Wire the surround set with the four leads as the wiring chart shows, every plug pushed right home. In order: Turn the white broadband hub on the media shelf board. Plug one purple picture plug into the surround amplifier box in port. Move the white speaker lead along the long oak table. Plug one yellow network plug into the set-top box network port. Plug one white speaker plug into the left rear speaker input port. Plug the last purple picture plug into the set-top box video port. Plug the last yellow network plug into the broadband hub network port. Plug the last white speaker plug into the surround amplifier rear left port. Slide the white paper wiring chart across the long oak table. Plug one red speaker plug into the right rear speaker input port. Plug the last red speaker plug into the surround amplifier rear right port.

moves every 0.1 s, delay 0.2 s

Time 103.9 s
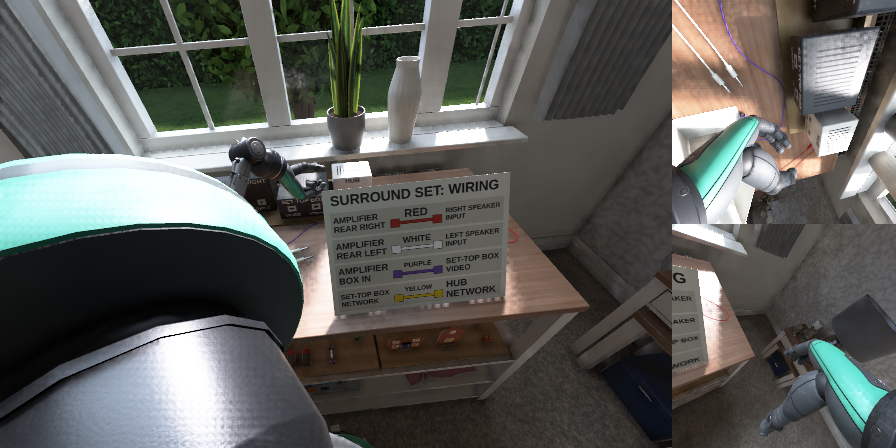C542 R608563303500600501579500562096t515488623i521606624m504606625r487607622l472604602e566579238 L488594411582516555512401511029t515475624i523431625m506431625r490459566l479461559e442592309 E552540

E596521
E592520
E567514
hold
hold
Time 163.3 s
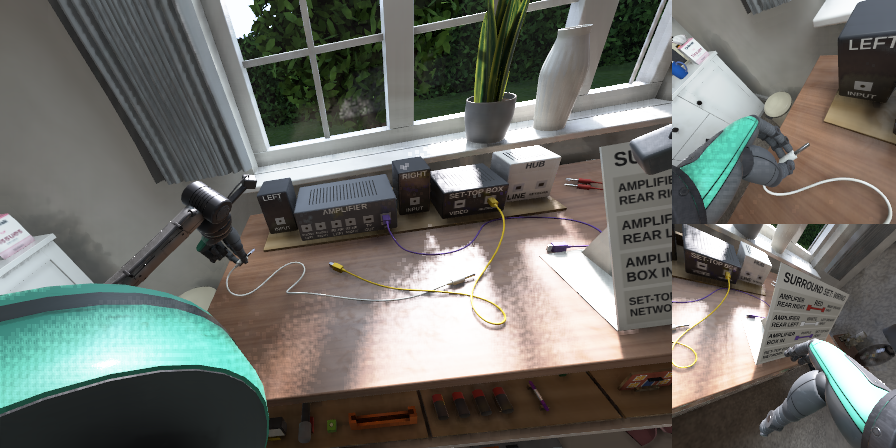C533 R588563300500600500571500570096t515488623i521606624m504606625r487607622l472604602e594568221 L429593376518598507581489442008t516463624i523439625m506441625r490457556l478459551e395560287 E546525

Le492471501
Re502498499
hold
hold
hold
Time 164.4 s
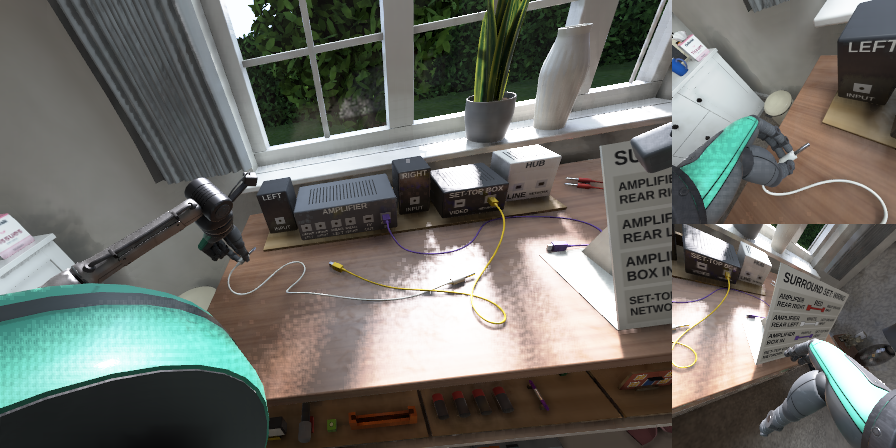C533 R588562300500600500571500570096t515488623i521606624m504606625r487607622l472604602e594567221 L430593377519598507583487445008t516463624i523439625m506441625r490457556l478459551e392549290 E546525

L516500516498483496500
L517500516498483496500
L517500516498483496500
L516500516498483496500
L515499515498485496500
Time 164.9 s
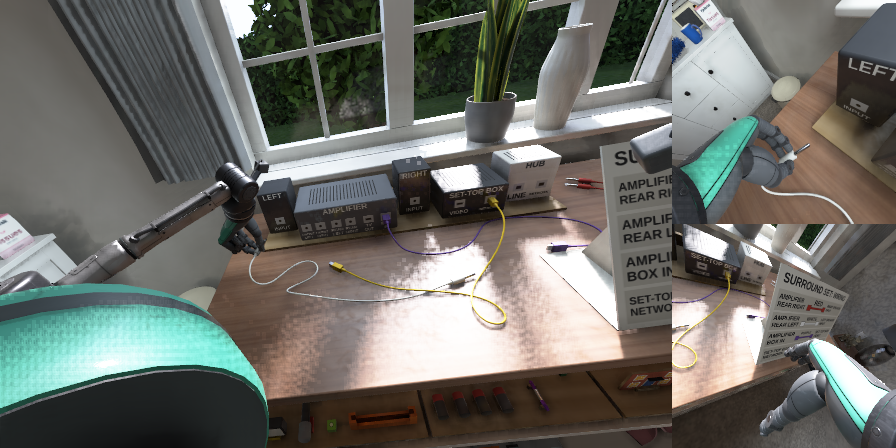C533 R588562300500600500571500570096t515488623i521606624m504606625r487607622l472604602e595567221 L439593386524597509594479474008t515463623i523439625m506440625r490457556l478459551e402546308 E546525

L511499511499489497500
L507499506500493498500
L503499502500496499500
L501499501
hold
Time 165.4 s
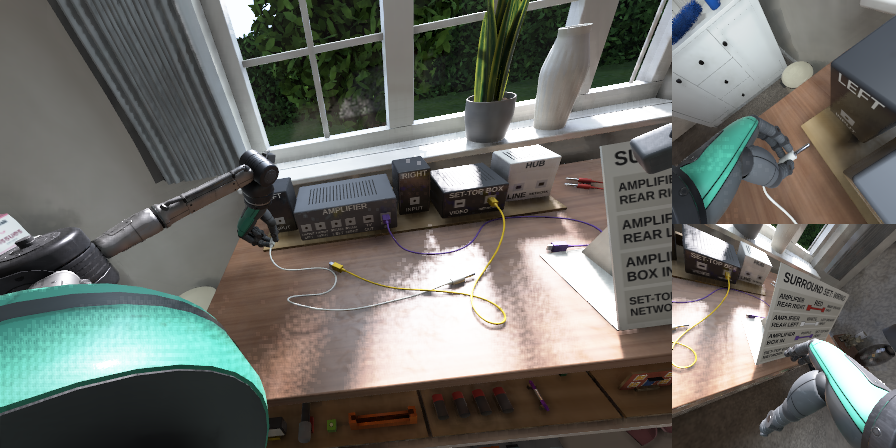C533 R588562300500600500571500570096t515488623i521606624m504606625r487607622l472604602e594567220 L445593392526596512597474494008t515463623i523439625m506440625r490457556l478459551e407541315 E546525

hold
hold
hold
hold
hold
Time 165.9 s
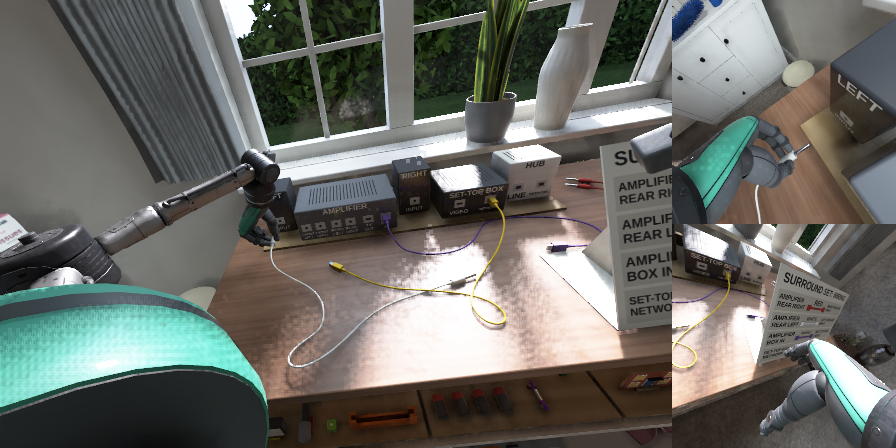C533 R588562300500600500571500570096t515488623i521606624m504606625r487607622l472604602e594567220 L445593392526596513596474495008t515463623i523439625m506440625r490457556l478459551e407541316 E546525

hold
hold
hold
hold
Le500507498
hold
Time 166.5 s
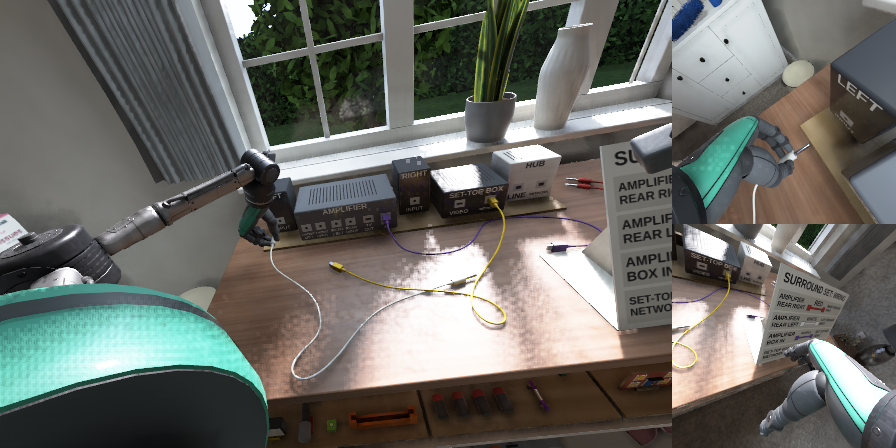C533 R588562300500600500571500570096t515488623i521606624m504606625r487607622l472604602e594567220 L445593392526596513596474495008t515463623i523439625m506440625r490457556l478459551e407541316 E546525

L500499500e501511499
L499500499e502515499
Le503515500
Le503514499
L499501499e504518499
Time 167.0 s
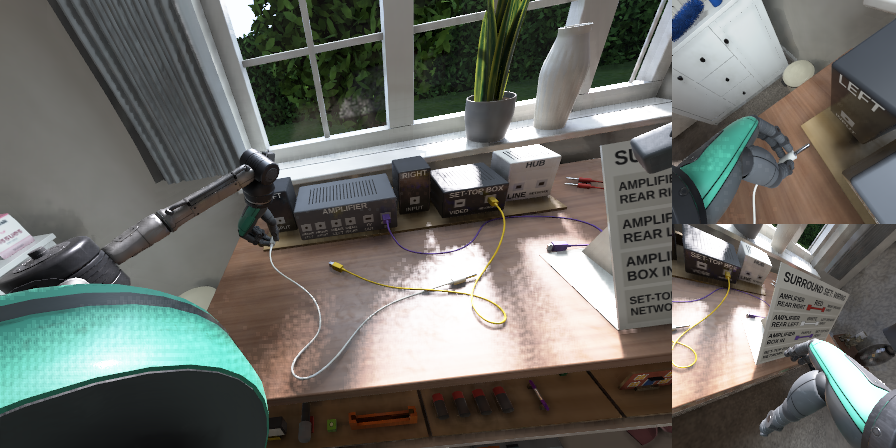C533 R588562300500600500571500570096t515488623i521606624m504606625r487607622l472604602e594568220 L445593392526596513596474495008t515463623i523439625m506440625r490457556l478459551e408546315 E546525

Lt500489497e506520499
Le507520499
hold
hold
hold
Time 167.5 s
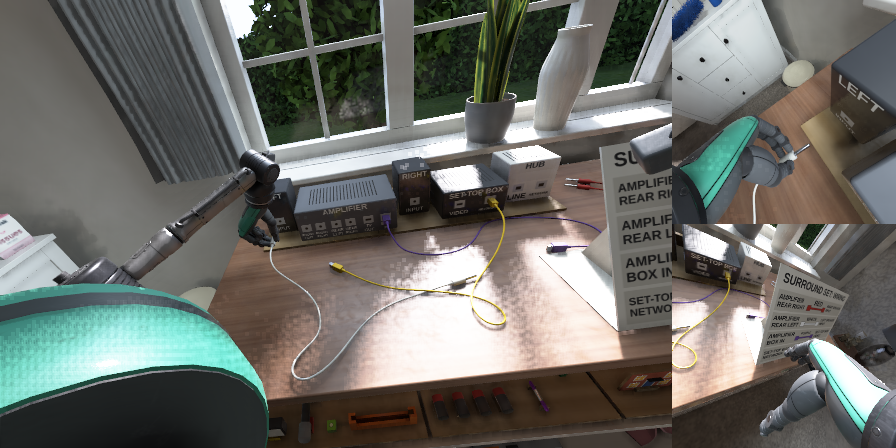C533 R588563300500600500571500570096t515488623i521606624m504606625r487607622l472604602e595568220 L445594392527596513596474495008t515463624i523439625m506440625r490457556l478459551e410555315 E546525

hold
L500500504
L500501509
L499501516500499500500
L499502522
L499502524500498500500e509475515
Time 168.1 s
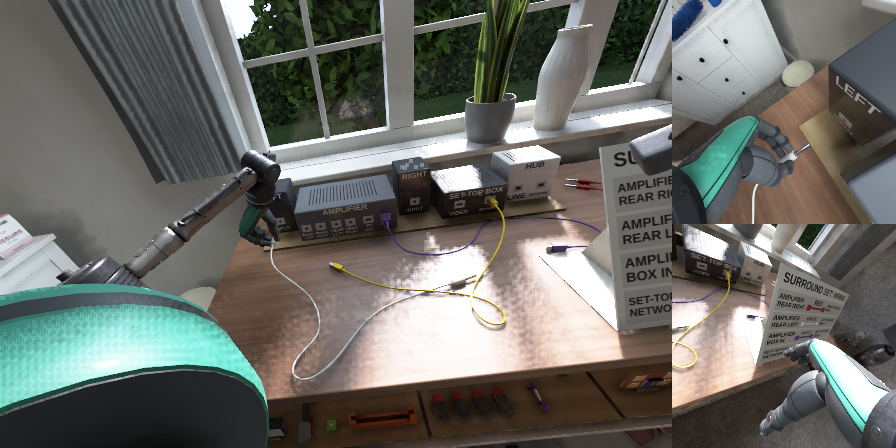C533 R588563300500600500571500570096t515488623i521606624m504606625r487607622l472604602e595568220 L445594395526596513596474495008t515463624i523439625m506440625r490457556l478459551e412553317 E546525

L497501522e511485513
L496501519e512500510
L498501516500499500500e514508509
L500502512e513510507
L501500508
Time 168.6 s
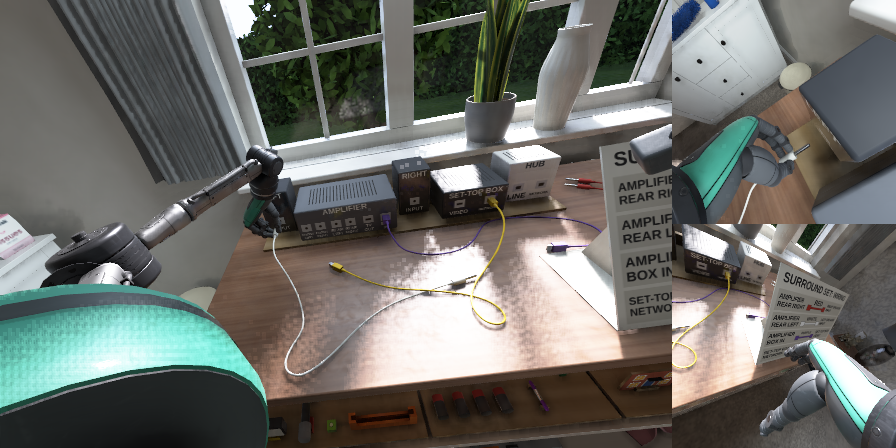C533 R588562300500600500571500570096t515488623i521606624m504606625r487607622l472604602e594568220 L444595406526596512597474498008t515463624i524439625m506440625r490457556l478459551e418548324 E546525

L501501503
hold
hold
hold
L499499501501501500500
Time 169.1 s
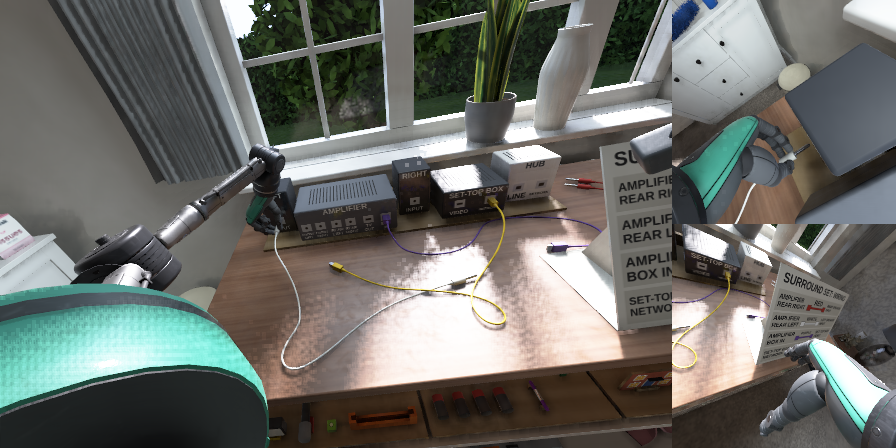C533 R588562300500600500571500570096t515488623i521606624m504606625r487607622l472604602e594568220 L444596409526596513597474498008t515463624i524439625m506440625r490457556l478459551e420550325 E546525

L499498503501503500500
L499498505
L499499506500502500500
L500500507
L500499507500501500500
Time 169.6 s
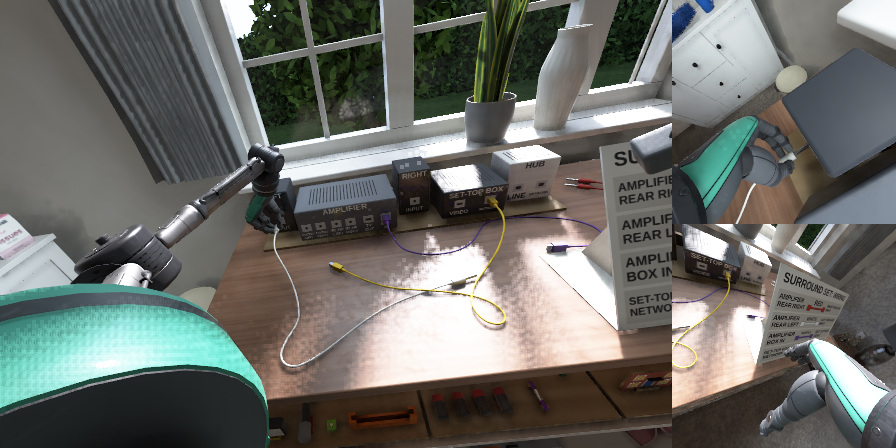C533 R588562300500600500571500570096t515488623i521606624m504606625r487607622l472604602e594568221 L444595411526596512596474495008t515463624i524439625m506440625r490457556l478459551e421550325 E546525

L500499506t502489496
L500500505
L500500504t506489496
Lt501497499i500504499m500501500
hold
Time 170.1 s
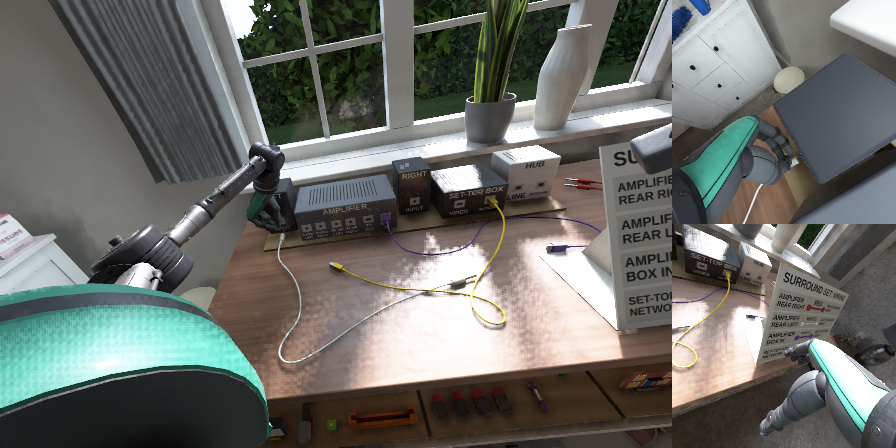C533 R588562300500600500571500570096t515488623i521606624m504606625r487607622l472604602e595568221 L444595413526596512596474494000t515455621i523442624m506445622r490457556l478459551e423551327 E546525

Lt498506504i501502501m500500503r500503510l500502509
hold
Lt499502503i500503501m500502502
Lt500498500i500505500m500504500
L499500500t501496499i499502499m500502499l501500500
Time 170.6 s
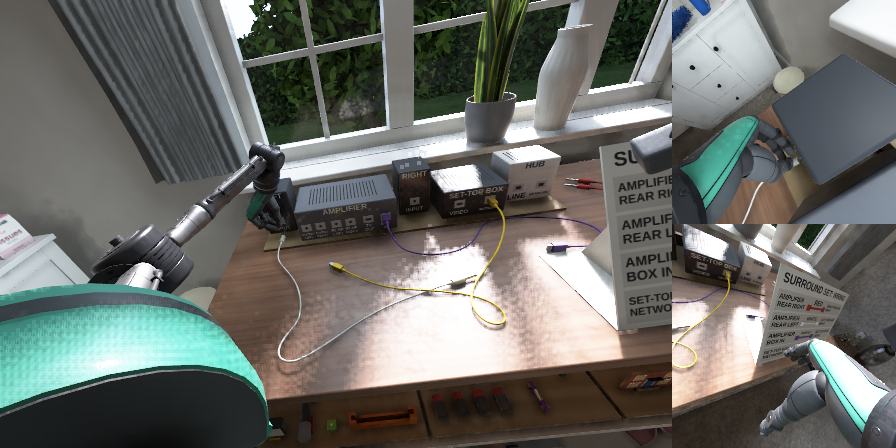C533 R588562300500600500571500570096t515488623i521606624m504606625r487607622l472604602e594568220 L444595413526596512596474494000t515460624i524445625m506445625r490460565l478461559e424551327 E546525

Lt501491497i499504498m500504498r500500499l501500498
Lt501487495i498505498m500506497r500500497l501500497
Lt501487495
Lr500500497l501500497
L500499498500501501500t501491497i499504498m499504498l500500499
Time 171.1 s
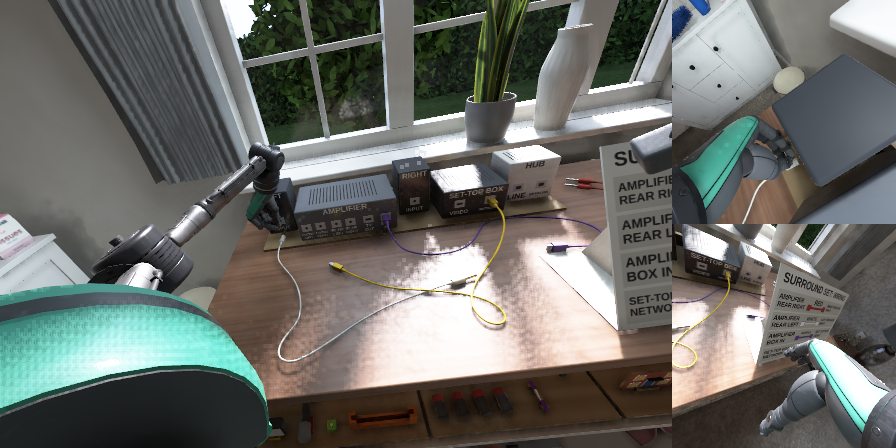C533 R588563300500600500571500570096t515488623i521606624m504606625r487607622l472604602e594568220 L444595413526596512596474494000t515456624i523448625m507448625r490460563l479461557e424551327 E546525

L500499495500503503500t501498499i500500499m499500499r500500501l500500501
L499498491501506506500t500506500i500496500m500496500r500499503
L499498487501510509500t500514501i501489501m500489501r500499503l500500502
L499498483501512512500t500508501i500495501m500495501r500500502l500500502
L499498482501512513500t500509500i500493500m500493500r500500502
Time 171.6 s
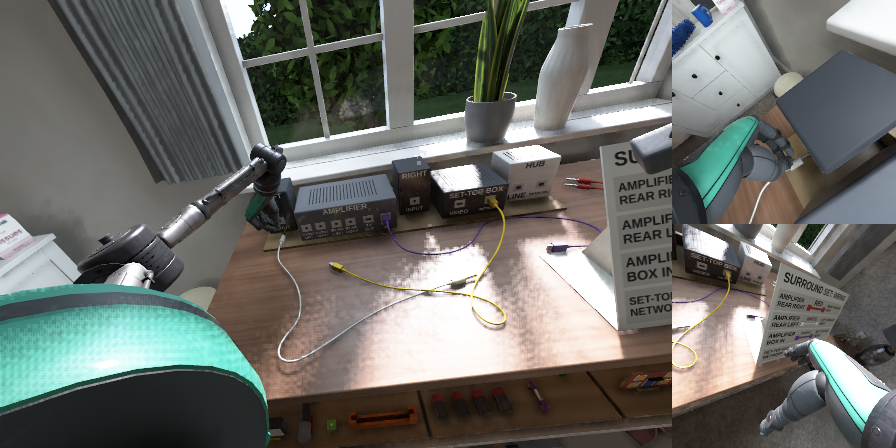C533 R588563300500600500571500570096t515488623i521606624m504606625r487607622l472604602e594567220 L443595411521597512597480488000t515459624i523445625m506446625r490460564l479461557e421550325 E546525

L500498484500511511500t500504500i500498500m500497500l500500501
L501499488500508508500t500508500i500492500m500492500
L500499493500505504500t500512500i500488500m500488500
Lt500516500i500484500m500484500
hold
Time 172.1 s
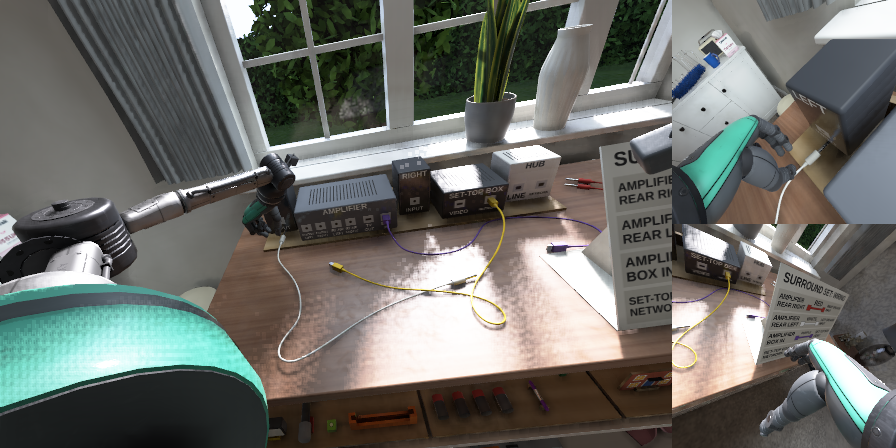C533 R588563300500600500571500570096t515488623i521606624m504606625r487607622l472604602e594567221 L442595403504599511595500470023t515472624i524434626m506434625r490459566l479461559e414535322 E546525

L500500500499500500500
Lt500495500i500506500m500506500
Lt500493500
hold
hold
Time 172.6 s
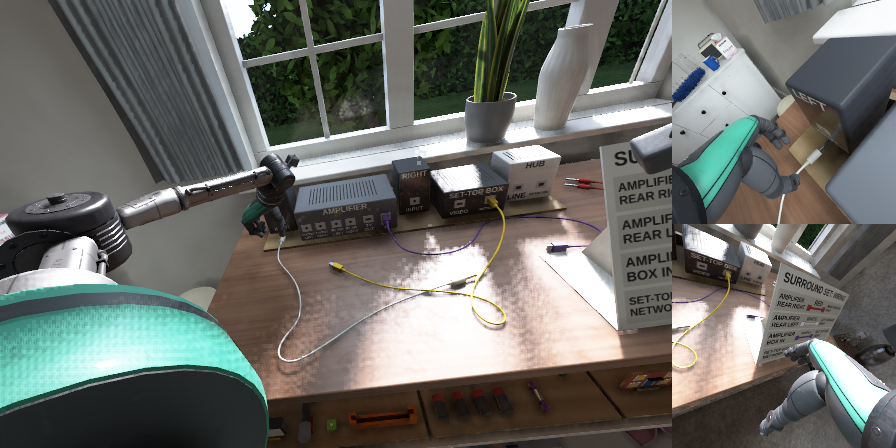C533 R588563300500600500571500570096t515488623i521606624m504606625r487607622l472604602e594568220 L442595402504599510595500469040t515481624i524426626m506426625r490459566l479461559e414533322 E546525

Lt500496500i500503500m500503500
Lt500497499i500503499m500502499r500500499
Lt500499500i500502500m500502500r500501500
Lt500499500i500502500m500501500
Lt500494499i500503499m500503499r500500499l500500499
Lt500499500i500501500m500501500r499500500l501500500
Li500499500l500500501
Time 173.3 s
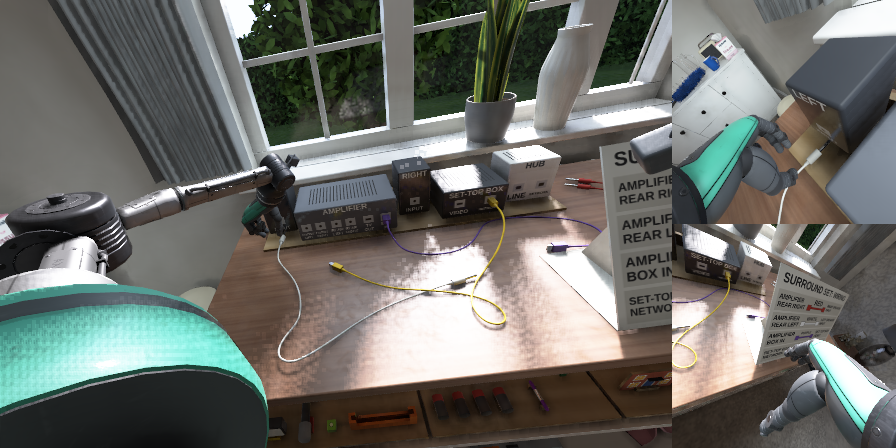C533 R588563300500600500571500570096t515488623i521606624m504606625r487607622l472604602e594568220 L442595403504599510595500469031t515477624i524431625m506430625r490460566l479461559e414533322 E546525

Lr500500501l500500501
hold
L501501503501500500500
L502505507501499501500
L502511510500496502500
L504517514500495503500
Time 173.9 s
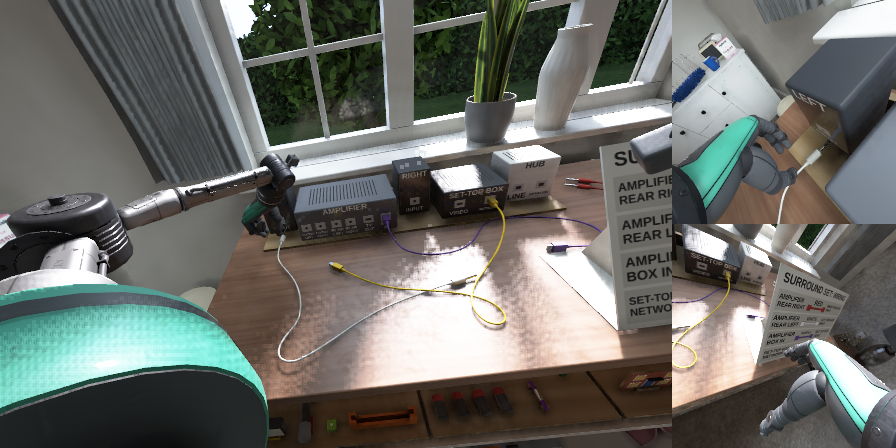C533 R588562300500600500571500570096t515488623i521606624m504606625r487607622l472604602e594568221 L442595404503599511595500469029t515475624i524431625m506431625r490460566l478461560e414540323 E546525

L507517515501496503500
L506515511501497502500
L503513506
L501512502
L500510500
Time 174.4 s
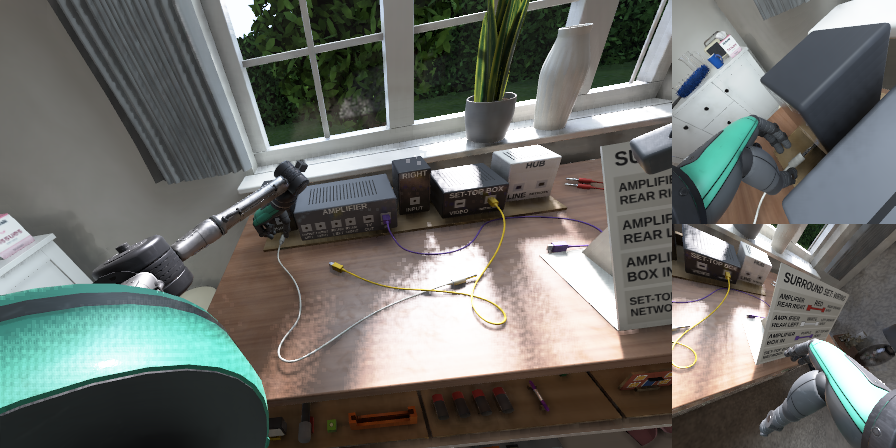C533 R588563300500600500571500570096t515488623i521606624m504606625r487607622l472604602e594567220 L445602409500599511597503475029t515475624i524431625m506431625r490460566l478461560e423556325 E546525

L499508499
L500505500
L500504500
L500504500500500501500
hold
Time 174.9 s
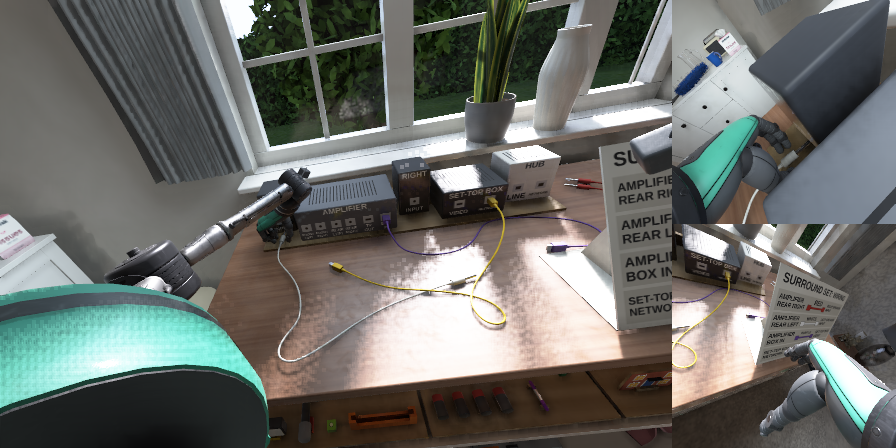C533 R588562300500600500571500570096t515488623i521606624m504606625r487607622l472604602e594568221 L445606410499599512597504475029t515475624i524431625m506431625r490460566l478461560e425558326 E546525

Lt500501501
Lt500496500i500504500m500505500
L499503500
L499503500t500496500i500504500m500505500
Lt500496500i500504500m500505500
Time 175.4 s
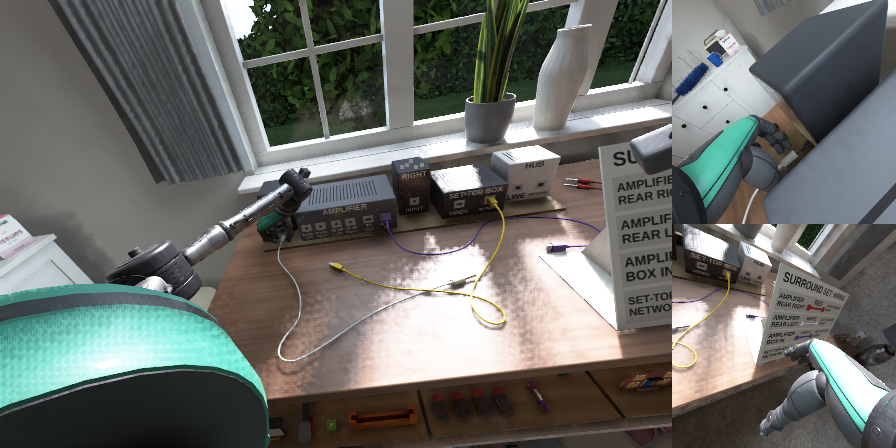C533 R588563300500600500571500570096t515488623i521606624m504606625r487607622l472604602e594568221 L445606411499599512597504475025t515474624i524434625m506435625r490460566l478461560e425558326 E546525

Lt500495500i500504500m500505500
Lt500494500i500504500m500505500
Lt500493500i500504500m500505500
Lt500492499i500504500m500505500
Lt500491499i500499500m500505500
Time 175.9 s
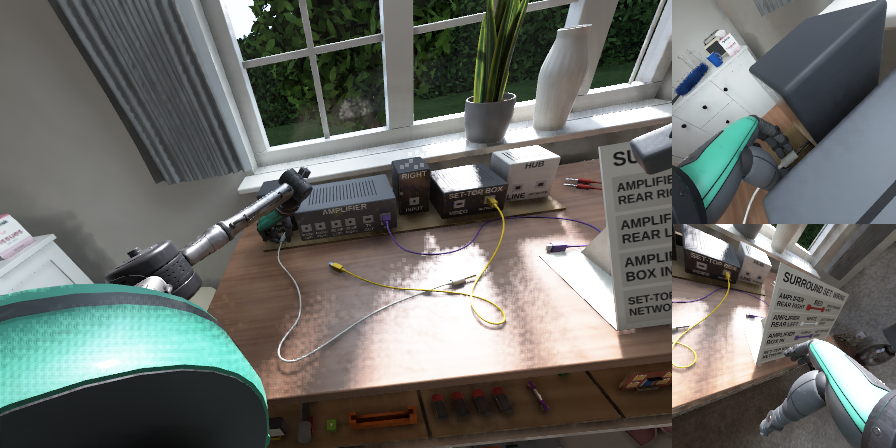C533 R588563300500600500571500570096t515488623i521606624m504606625r487607622l472604602e594568221 L445606411499599512597504475018t515474625i524439625m506441625r490460566l478461560e425558326 E546525

Lt500490499m500500499
Lt500490499m500499500
Lt500488498
Lt500487498
hold
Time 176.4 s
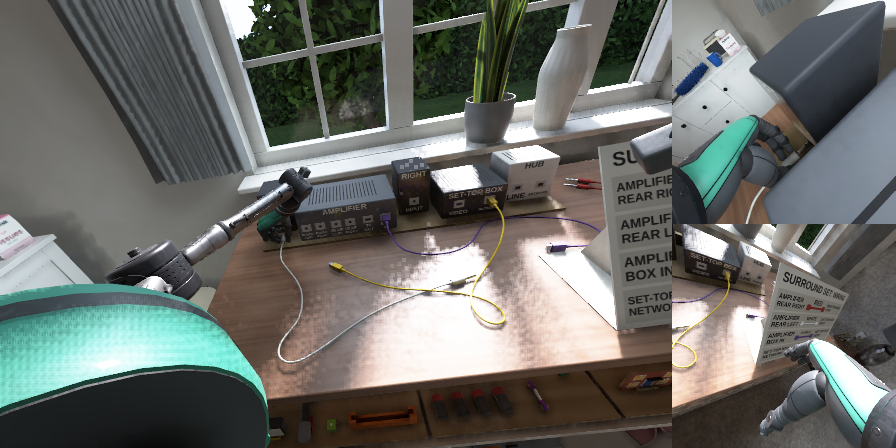C533 R588563300500600500571500570096t515488623i521606624m504606625r487607622l472604602e594568221 L445606411499599512597504475015t515472626i524439625m506444625r490460566l478461560e425558326 E546525

Li500502500m500503499r500500499
Lt501487496i499504499m499505497r500500497l501500497
hold
L498501498t501485496i500504499m500506498r500500497
L498496495i500503499r500500497l500500498
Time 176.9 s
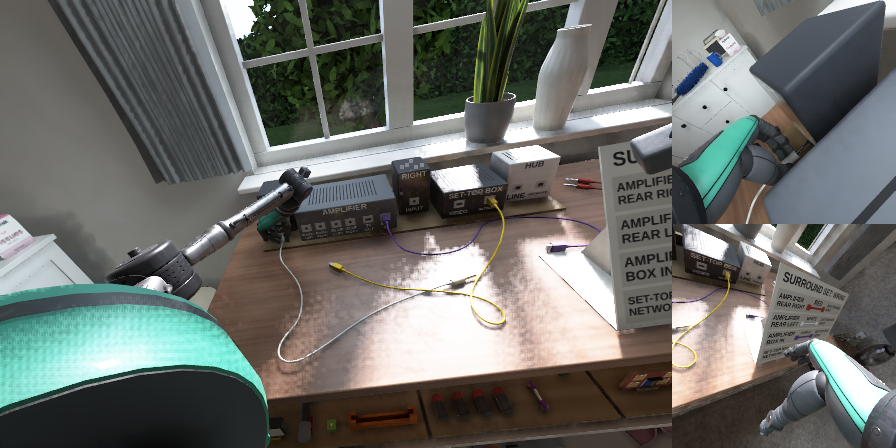C533 R588563300500600500571500570096t515488623i521606624m504606625r487607622l472604602e594568221 L445606410499599512597504475011t515468626i523440625m506444625r490460564l479461558e425558326 E546525

L499487490t501487496r500500497l500500498
L500477484i499504499m499508497r500500497l501499498
L501475483t500489497r500500497l501499498
L500480486
L500488492m499508496r500499498l500500498
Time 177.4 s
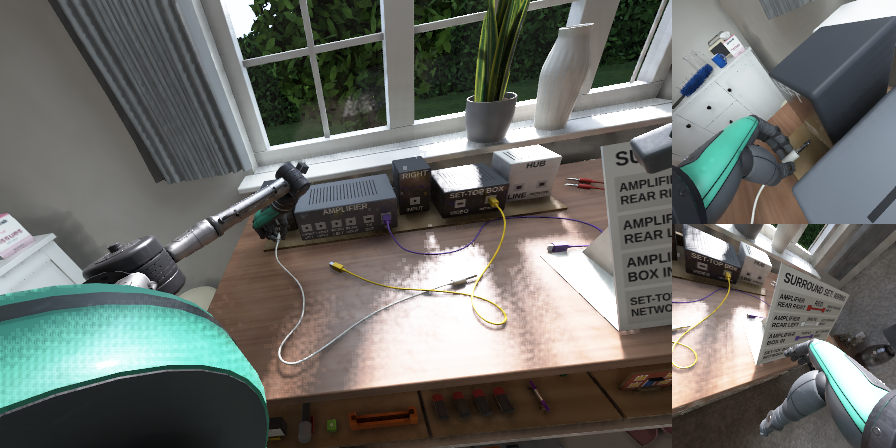C533 R588562300500600500571500570096t515488623i521606624m504606625r487607622l472604602e594567220 L445600405498599512597505475009t515466625i524440625m507443627r490460560l479460555e421554324 E546525

hold
L500499499
Lr499499499l500499499
hold
L499499499500500498500
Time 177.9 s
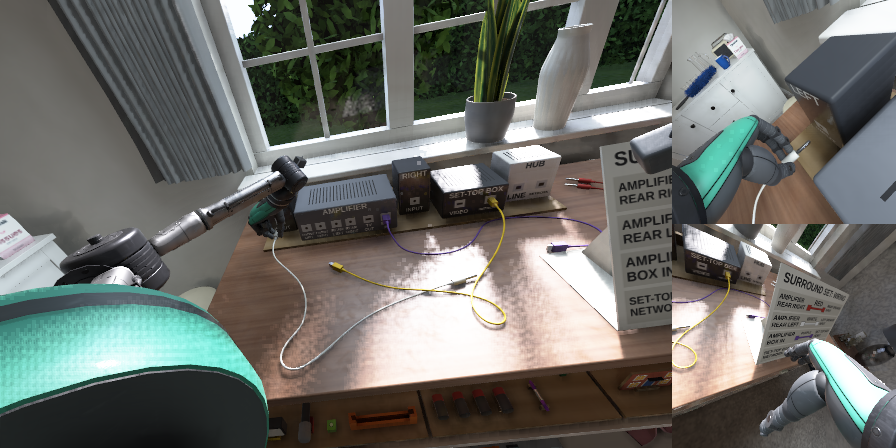C533 R588563300500600500571500570096t515488623i521606624m504606625r487607622l472604602e594567220 L445596402498599511597505475009t515466625i523440625m506444626r490459558l479460552e417549323 E546525

L498499497500499496500r500498499
L498498494500498494500e491490495
L498498491499498492500e489492493
L499497490499499491500e489505490
L498497489499498489500e491521487
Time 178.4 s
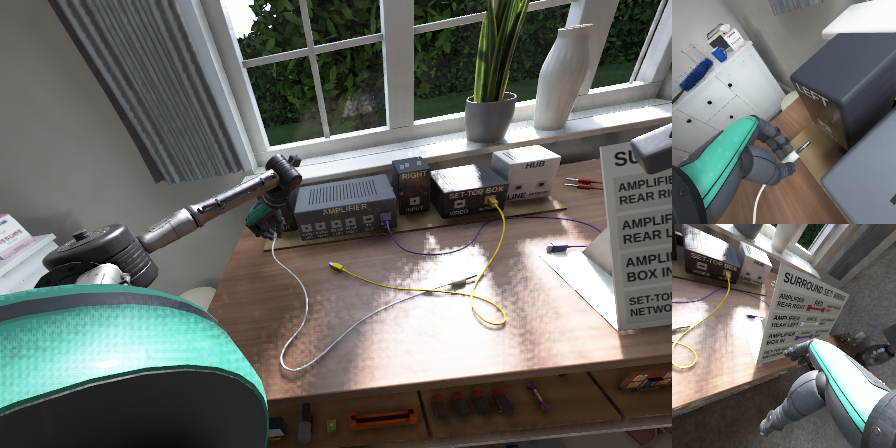C533 R588563300500600500571500570096t515488623i521606624m504606625r487607622l472604602e594568220 L445595400505599511597498477009t515466625i523440625m506444626r490457556l478459552e415546322 E546525

L495497487499497487500
L494497487499497488500
L495498490500497491500
L498498494500498494500
hold
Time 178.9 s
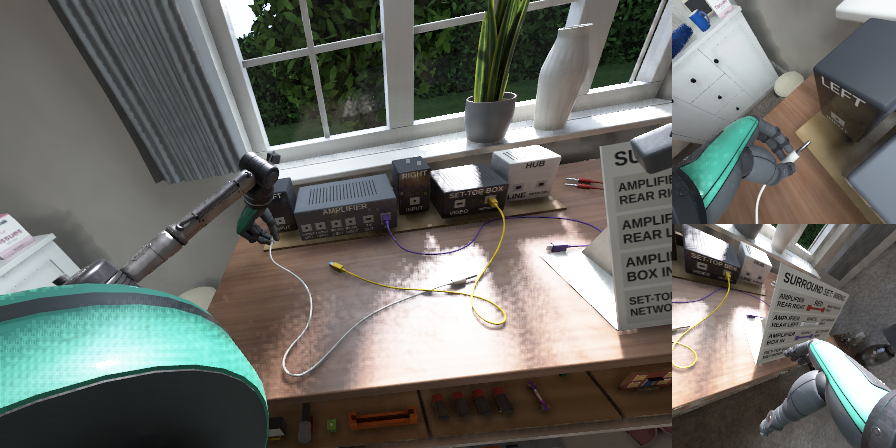C533 R588562300500600500571500570096t515488623i521606624m504606625r487607622l472604602e595567221 L443593394526596511595476481009t515466625i523440625m506444626r490457556l478459552e410558313 E546525

hold
hold
L500500503
L500501508
L501503514m500508496
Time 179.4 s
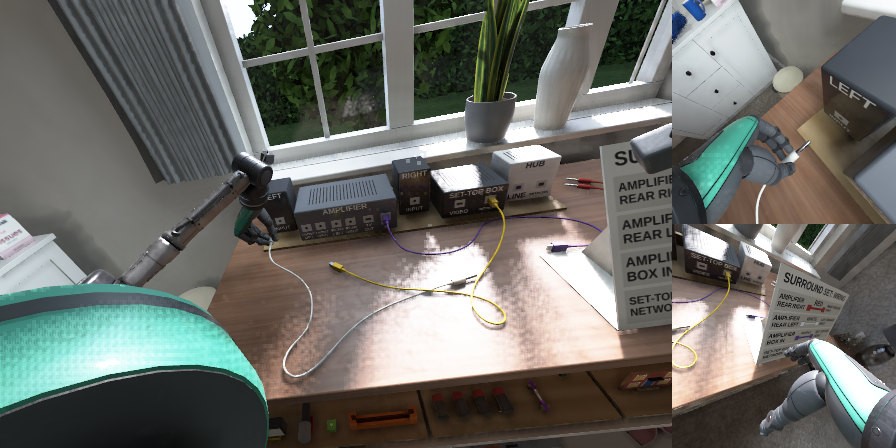C533 R588562300500600500571500570096t515488623i521606624m504606625r487607622l472604602e594567220 L443593393528595511595474482009t515466625i523440625m506444626r490457556l478459552e410559312 E546525

L501504519500499500500
L501504522
L500503521500499500500
L500502517
L500501513e505483508
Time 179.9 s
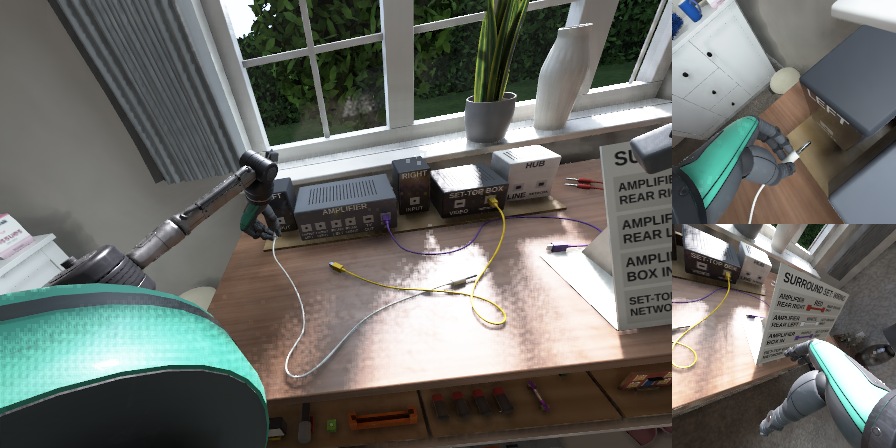C533 R588562300500600500571500570096t515488623i521606624m504606625r487607622l472604602e594567220 L444596403528596510595474483009t515466625i523440625m507444626r490457556l478459552e413550319 E546525

L499500509e503490504
L499500505e502497502
L500500502
hold
hold
